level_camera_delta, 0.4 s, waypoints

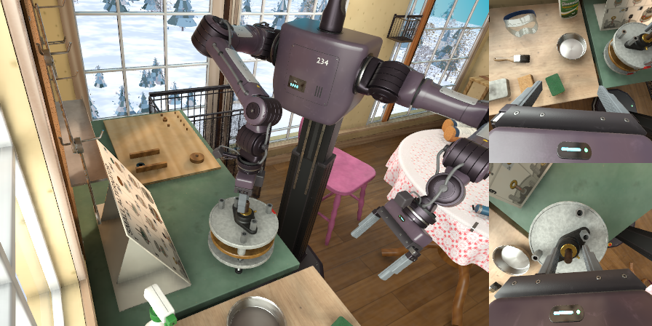R 68 645 728, 0 100 0, 20 0 98, 46. L 350 577 516, -55 83 -14, -25 0 97, 110. Base. Camera 836, 6 57 82, 99 -11 0

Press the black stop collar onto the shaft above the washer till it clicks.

R436492558500514500500 L499499501 B500500500
